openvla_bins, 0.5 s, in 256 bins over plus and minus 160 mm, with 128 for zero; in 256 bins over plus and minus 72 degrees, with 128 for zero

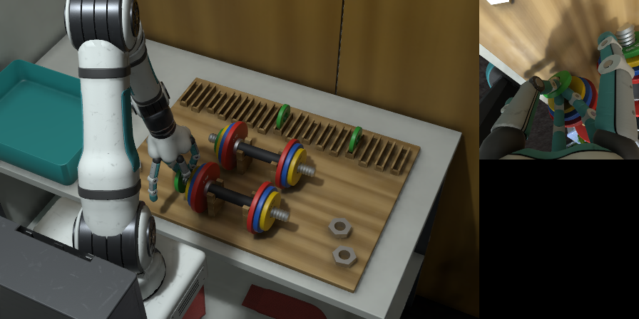R -134 24 1691, 21 60 77, 88 22 -42, 6, tips 0 -12 146, 91 -29 145, 6 9 146, -7 9 145, -89 -29 145. Base. Camera 1354, -3 -69 -73

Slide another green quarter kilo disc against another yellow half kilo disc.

128 130 129 128 128 128 14 128 106 144 128 128 128 137 148 143 119 145 141 128 128 128 128 128 128
